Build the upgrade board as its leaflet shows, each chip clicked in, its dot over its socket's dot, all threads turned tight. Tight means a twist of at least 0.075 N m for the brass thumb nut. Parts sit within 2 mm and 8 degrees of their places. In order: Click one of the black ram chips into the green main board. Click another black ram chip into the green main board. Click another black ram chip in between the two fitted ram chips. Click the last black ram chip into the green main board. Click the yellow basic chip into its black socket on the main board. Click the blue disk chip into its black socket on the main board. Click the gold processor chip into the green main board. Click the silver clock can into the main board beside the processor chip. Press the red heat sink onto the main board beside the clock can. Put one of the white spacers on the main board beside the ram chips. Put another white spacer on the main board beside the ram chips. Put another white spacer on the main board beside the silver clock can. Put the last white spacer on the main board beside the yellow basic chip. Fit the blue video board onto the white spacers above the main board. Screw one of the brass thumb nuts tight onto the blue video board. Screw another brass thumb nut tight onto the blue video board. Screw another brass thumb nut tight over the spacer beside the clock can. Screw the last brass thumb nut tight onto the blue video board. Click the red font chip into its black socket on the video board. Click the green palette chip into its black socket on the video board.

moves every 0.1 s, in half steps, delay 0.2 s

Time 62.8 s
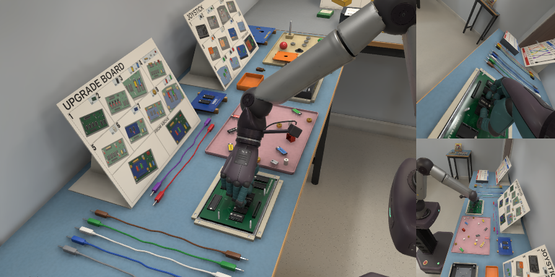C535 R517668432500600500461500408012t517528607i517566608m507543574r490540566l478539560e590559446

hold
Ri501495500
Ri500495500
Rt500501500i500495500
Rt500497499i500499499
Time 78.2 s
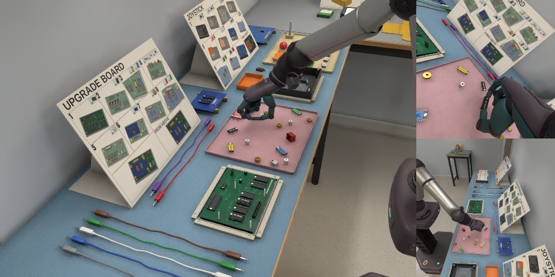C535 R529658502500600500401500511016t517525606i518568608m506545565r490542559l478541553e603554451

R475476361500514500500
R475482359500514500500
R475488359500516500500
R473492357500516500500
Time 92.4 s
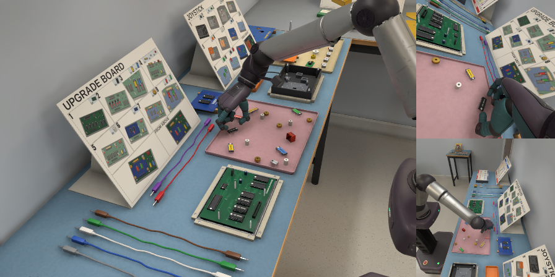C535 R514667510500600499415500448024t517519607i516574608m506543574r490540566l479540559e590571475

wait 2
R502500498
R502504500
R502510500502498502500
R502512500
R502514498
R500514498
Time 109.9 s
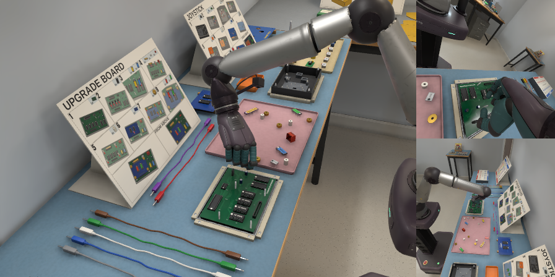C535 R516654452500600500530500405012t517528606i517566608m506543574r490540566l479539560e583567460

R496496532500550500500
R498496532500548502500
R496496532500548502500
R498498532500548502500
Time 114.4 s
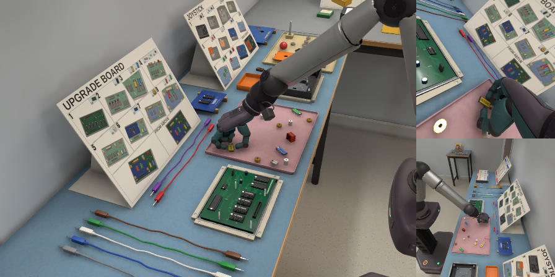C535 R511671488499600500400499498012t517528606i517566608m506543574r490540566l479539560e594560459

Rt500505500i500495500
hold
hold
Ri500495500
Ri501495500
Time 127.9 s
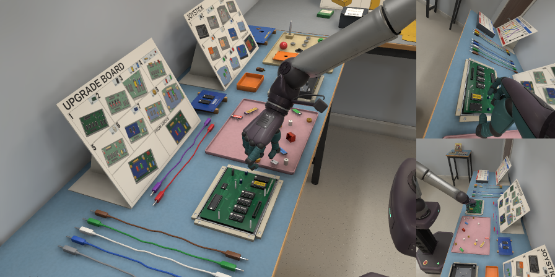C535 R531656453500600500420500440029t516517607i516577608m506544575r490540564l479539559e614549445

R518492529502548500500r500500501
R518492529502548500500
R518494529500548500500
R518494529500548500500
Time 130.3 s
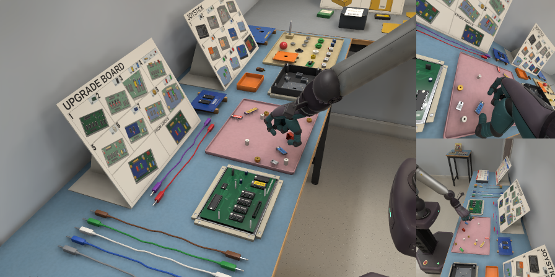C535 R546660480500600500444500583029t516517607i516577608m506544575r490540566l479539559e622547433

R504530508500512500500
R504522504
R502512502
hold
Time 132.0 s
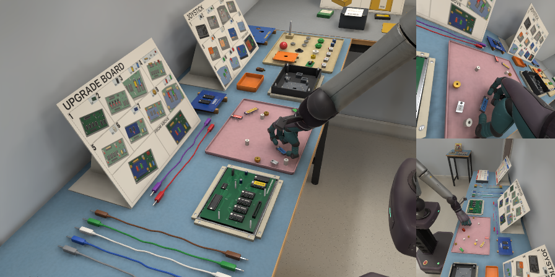C535 R547670482500600500452500588029t516517607i516577608m506544575r490540566l479539559e612549434

hold
R502500502
Rt500501500i500499500
Rt501505500i501495500
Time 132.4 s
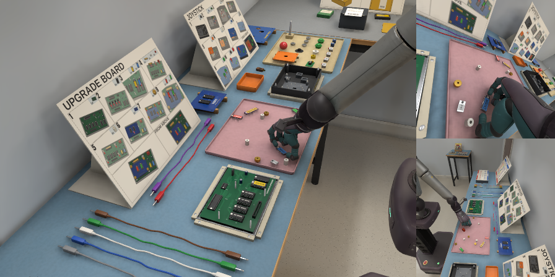C535 R547671482500600500452500588028t516517607i516577608m506544575r490540566l479539559e610549433

hold
Rt501505500i501495500
Ri500495500
Ri500495500
Rt499497500i500499500
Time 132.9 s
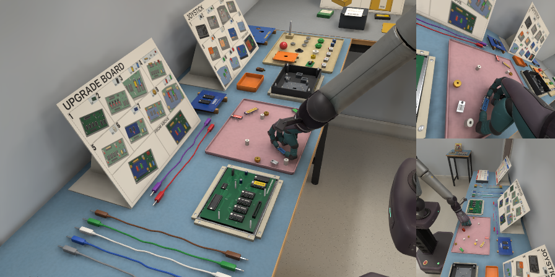C535 R547671482500600500452500588020t517522607i517571608m506544575r490540566l479539559e610549433

Rt499500499i500498499m500500498r500500499l500500499
Rm500500497r500500497l500500497
Rt500504499i501496499
Rm500500497r500500497
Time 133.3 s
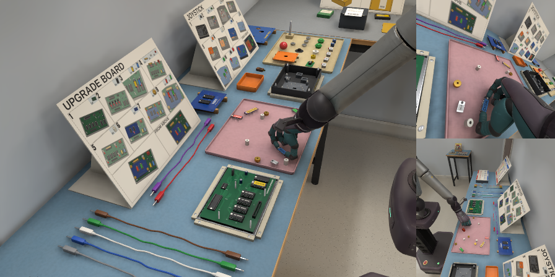C535 R547671482500600500452500588021t516521606i517570607m506544573r490540565l479539558e610549433

Rm500500497r500500497l500500498
Ri500496499m500500497l500501498
Rm500500497r500500497l500501498
Rm500500497r500501498l500501498
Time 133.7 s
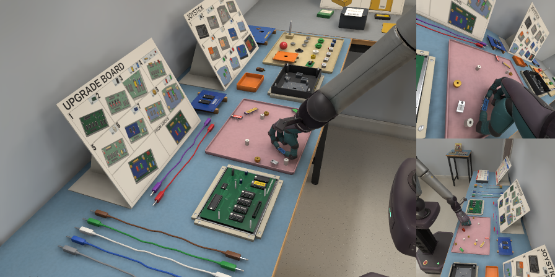C535 R547671482500600500452500588020t517522606i517570608m506544569r490540561l479540555e610549433

R502498500
R502490500
R500476500m500500499r499501499
R498454494498496500500
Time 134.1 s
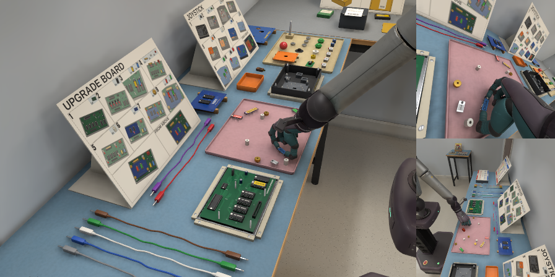C535 R547670482500600500452500588020t517522607i517570608m506544567r490541559l478541553e611549433

R493438486498492500500
R484430471500482500500
R475432453500472500500
R466444440500462500500
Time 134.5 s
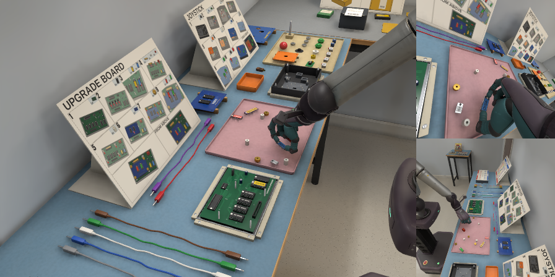C535 R545661479500600500447500585020t517522607i517570608m506544566r490542558l478541553e619547433

R462458430500458500500
R457474426500454500500
R457488422498452500500
R457500424498452500500
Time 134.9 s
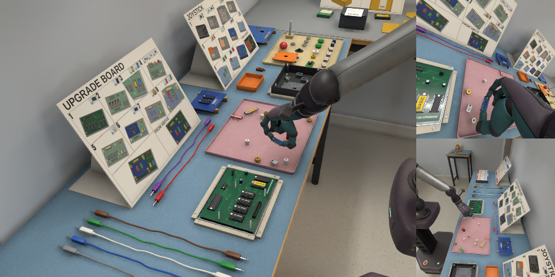C535 R539654468500600500429500571020t517522607i517570608m506544566r490542558l478541553e626546432

R457512424498454502500
R462528432500458502500
R468540442500464502500
R477550457500474500500
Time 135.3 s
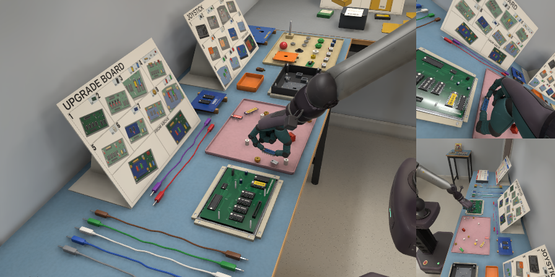C535 R533656457500600500415500553020t517522607i517570608m506544566r490542558l478541553e624547432

R486552473498482500500
R493544486
R500530496
hold
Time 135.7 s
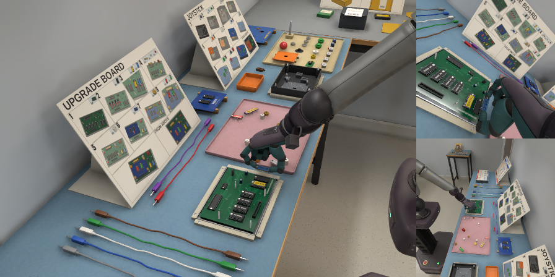C535 R529664452500600500409500542020t517522607i517570608m506544566r490542558l478541553e615548432

R504506500
hold
hold
hold
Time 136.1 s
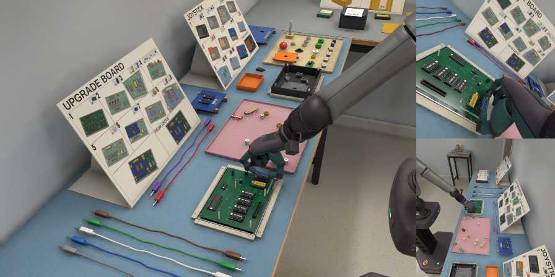C535 R529666451500600499409500541020t517522607i517570608m506544566r490542558l478541553e613548431

hold
R502500502
R502502500502502500500
R502504500
R502504500
R502504502
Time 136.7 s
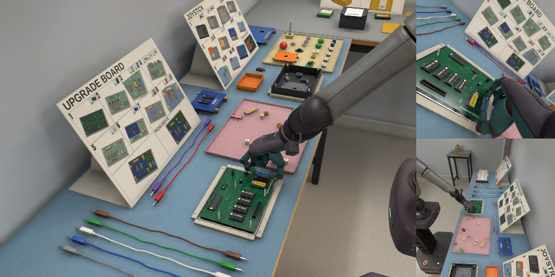C535 R529666451500600500409500542020t517522607i517570608m506544566r490542558l478541553e613548430

hold
R502502502
R502502500
R502504500
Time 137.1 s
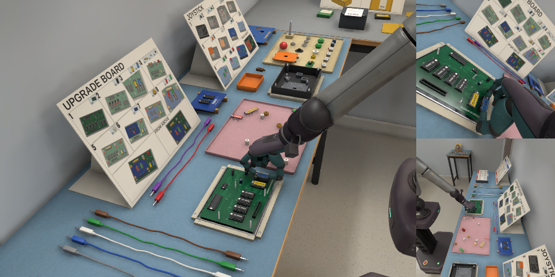C535 R529667451500600500409500542020t517522607i517570608m506544566r490542558l478541553e612549430

R502504500
hold
hold
hold
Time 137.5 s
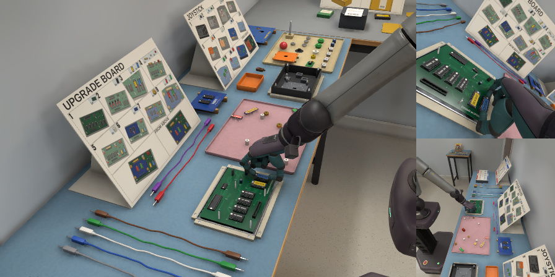C535 R529668451500600500409500542019t517522607i517570608m506544566r490542558l478541553e611549429

Rt500501499i501497499
Rt500501500i500499500
Rt500499500i500501500
Rt499496500i499504500
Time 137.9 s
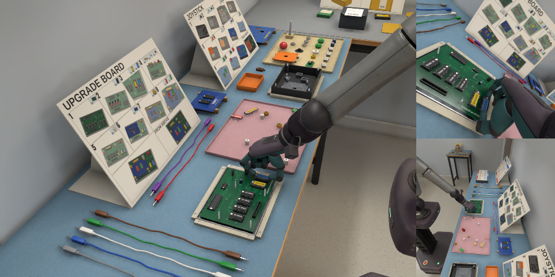C535 R529668451500600500409500542020t517522607i517570608m506544566r490542558l478541553e611549429

Rt498495500i499505500
Rt500497500m500500501r500500501l500500501
Rt500499500m500500504r500500502l500500502
Rm500500506l500500503
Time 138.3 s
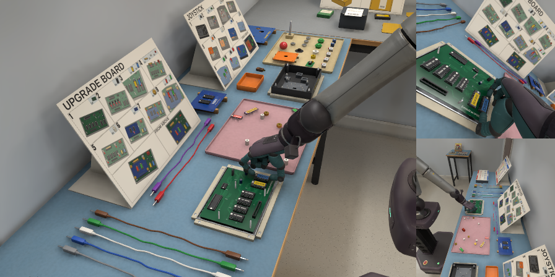C535 R529668451500600500409500542026t516518607i516575608m506544566r490542559l478541554e611549429

Rm500500506r500500502l500500503
R502494502m500500504r500500502
R502488502m500500503r500500502l500500502
R502486502r500500502
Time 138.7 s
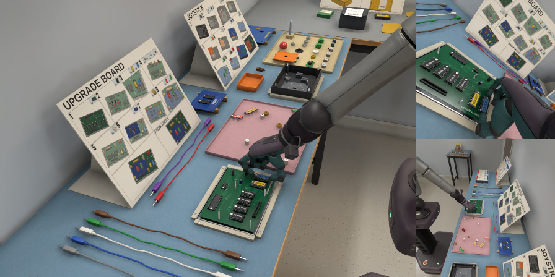C535 R529667451500600500409500542026t516518607i516575608m506544573r490542562l478541557e611549429

R502488502r500500502
Rr500500502
Rl501499501
R502494502
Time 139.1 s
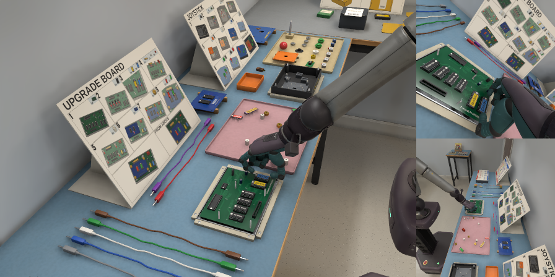C535 R529666451500600500409500542026t516518607i516575608m506544574r490542564l478541558e613548430

Rr500499501
R502494504l501499501
Rr500499501
Rr500499501
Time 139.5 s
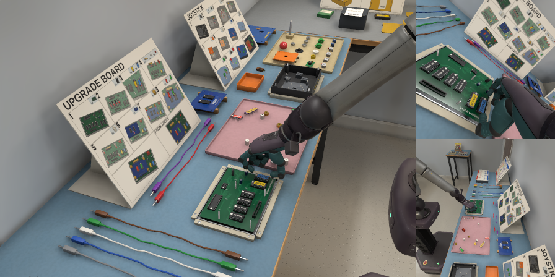C535 R529665451500600500409500542026t516518607i516575608m506544574r490541565l479539559e614548431

Rt501505500i501495500
hold
Ri501495500
Ri500495500
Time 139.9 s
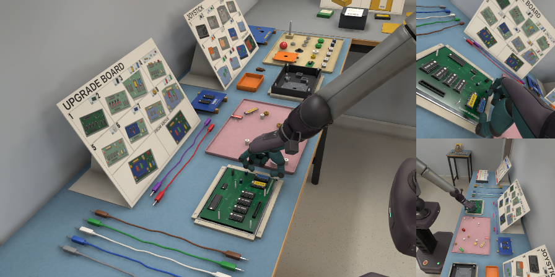C535 R529665452500600500409500542020t517522607i517571608m506544574r490540566l479539560e614548431

Ri500495500
Rt500502500i500495500
Rt500503500i501495500
Rt501504500i501495500
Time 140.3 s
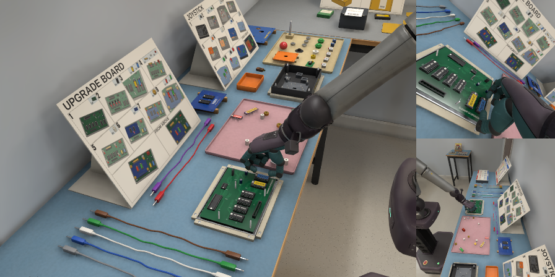C535 R529665452500600500409500542016t517524607i517566608m506544574r490540566l479539560e614548431

Rt501504500i501495500
Rt500504500i500495500
Rt500504500i500495500
Rt500504500i501495500
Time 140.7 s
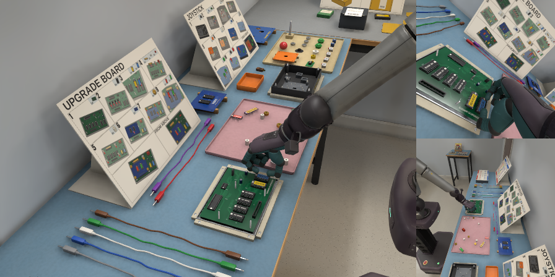C535 R529665452500600500409500542009t518528607i518560608m506544574r490540566l479539560e614548431

Rt500504500i501494500
Rt500504500i501494500
Rt500504499i500495499
Rt500504499
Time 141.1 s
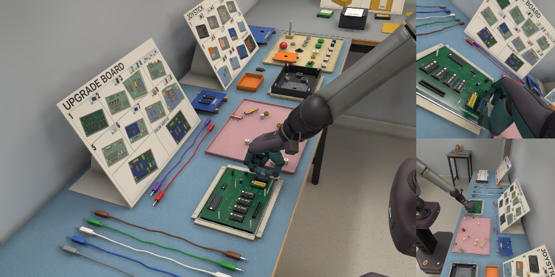C535 R529665452500600500409500542001t517533607i519554608m506544574r490540566l479539560e614548431

Rt500504500
Rt500504500
R502500500
R502504500t500505500
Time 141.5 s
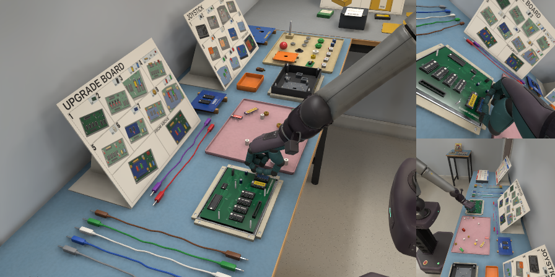C535 R529665452500600500409500542000t518538607i519551608m506544574r490540566l479539560e614548431

R502508500t500505500
R502510502t500501499i500498499
R502508502t501502498i501497498m500500497r500500498l500500498
R500506502r500500497l500500497
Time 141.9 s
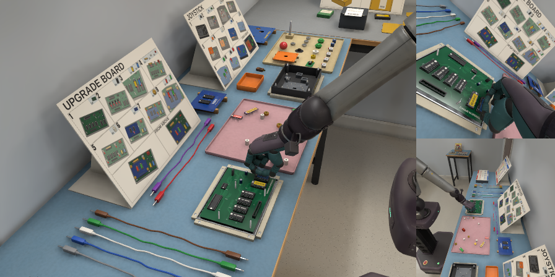C535 R529666452500600500409500542000t517540607i519552608m506544574r490540566l479539560e613548430

R498502504m500500497
R498500500t500502499m500500497r500500497l501501498
R500500496t500503498i500496498r500501498l500501498
R506500496t501506497i501494497m500500497r500501498
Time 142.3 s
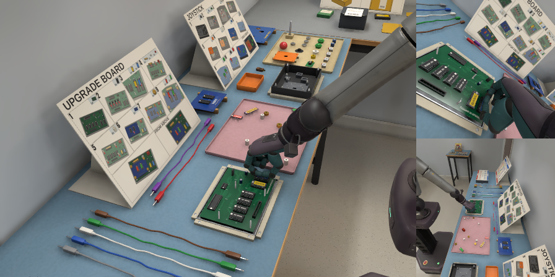C535 R529667452500600500409500542000t518540606i520551607m506544571r490540563l479539557e612549430

R510500497m500500497r500500497l500500498
R510498501i501494497m500500497r500500497l501501498
R508498505t501506497m500500497l501501498
R502498508m500500497r500501497l500501498
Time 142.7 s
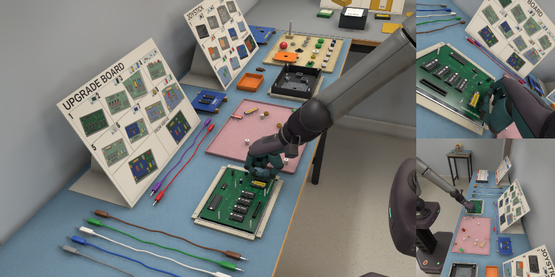C535 R530667451500600500409500542000t518540606i520550607m507544567r490540560l479540554e612549429

R498500508l500500498
R496500502m500501498r500501498l500501498
R498500498r500501499
R500502498m500501499
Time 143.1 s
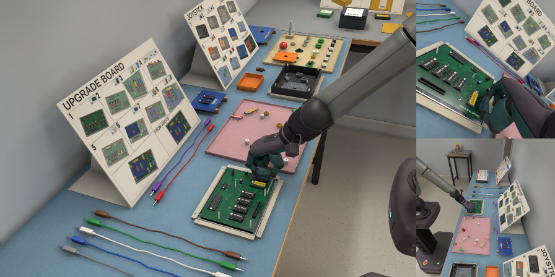C535 R530667452500600500409500542000t518540606i519550607m507544564r490541557l478541552e612549430

R502506498r500501499
R502510500
R502514500
R502518500
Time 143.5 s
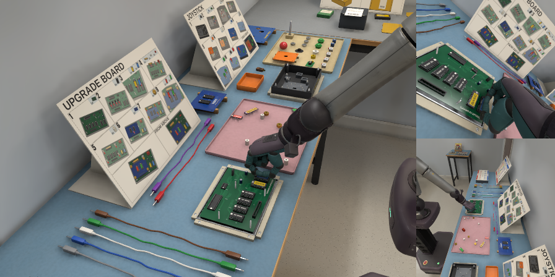C535 R529667452500600500409500542000t518540606i519550607m507545563r490542556l478542551e612549429

R502520500r499501500
hold
hold
hold
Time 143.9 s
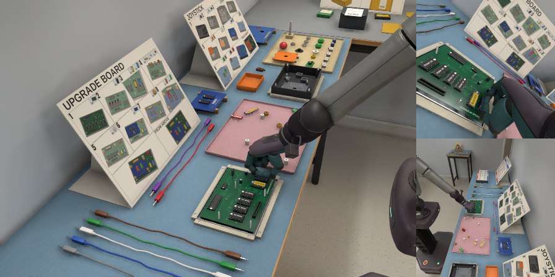C535 R529668452499600500409499542000t518540605i520550606m507545563r490543556l478542551e610549428

hold
R504500500
R502480500
R502450500
R502420500
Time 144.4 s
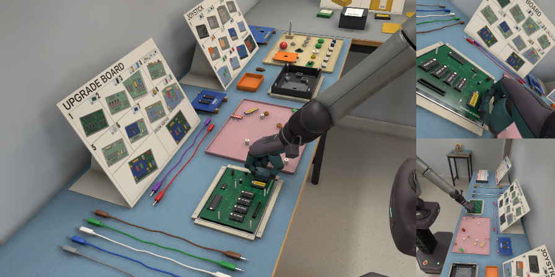C535 R529667452500600500409500542000t518540606i519550607m507545563r490543556l478542551e612549429

R504396500
R504386498
R504386498
R504394498
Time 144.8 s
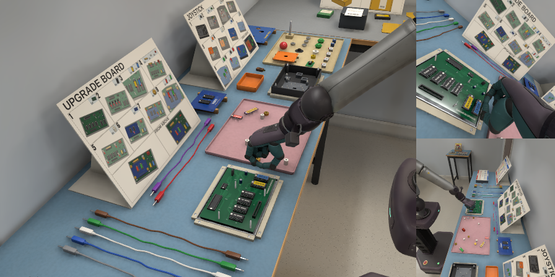C535 R529655452500600501409500542000t518540606i519550607m507545563r490543556l478542551e624547433

R504410500
R502426500t500502499i500498499m500500499r500501499l500500499
R502448502t500501499i500499499m500500501r500500501l500499501
R502466502m500499503r500499502l501499502
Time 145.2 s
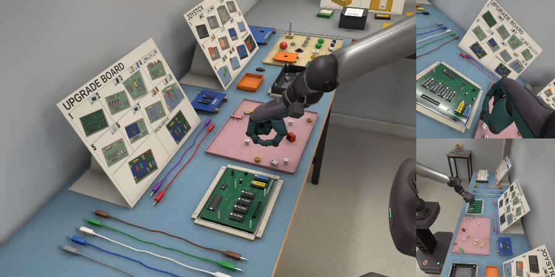C535 R530638451500600500409500542000t518540606i519550607m507545563r490543556l478542551e634546431

R502482502m500499504r500498503l501499503
Rr500499503
Rm500500502r500499502l500499502
Rm500500502
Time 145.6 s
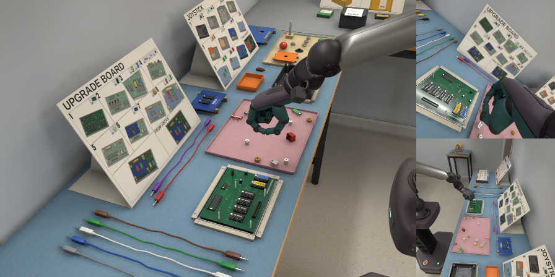C535 R530633451500600500409500542000t517539606i519551607m507544566r490542559l479541553e636546431

Ri500499499
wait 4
R500500502
hold
hold
hold
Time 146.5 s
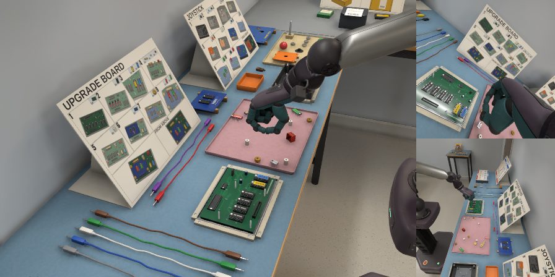C535 R529633452500600500409500542000t517539606i519551607m507544568r490541560l478540555e636546431

hold
R502500500500498500500
R504500500500496500500
R506502500500492498500
R508504502498488494500
R510506501498482492500
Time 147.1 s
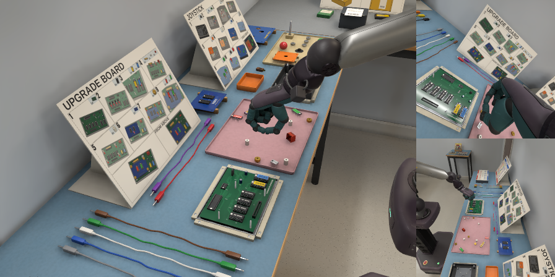C535 R530634452501600500409500540000t517539606i519551607m507544568r490541560l478540555e636546431

R510508501497476490500
R510508499498472492500
R508506500496466494500
R506502498496464496500
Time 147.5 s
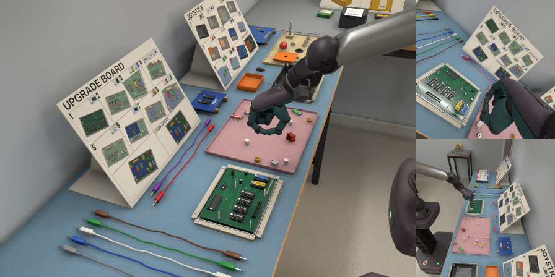C535 R531635452505600500405505531000t517539606i519551607m507544568r490541560l478540555e635546431

R502498500496462500500
R498496500498462504500
R496494500498464506500
R494492502498466508500
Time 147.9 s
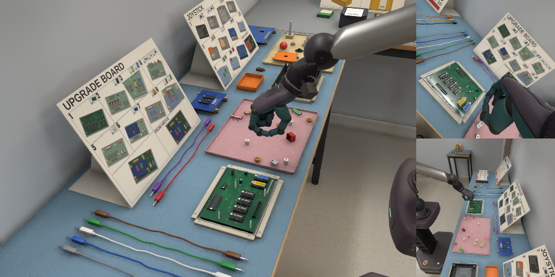C535 R532635451507600499401507512000t517539606i519551607m507544568r490541560l478540555e634546431

R492490502501470510500
R492490504501476510500i500498499
R494492502500484508500
R498494502500490504500
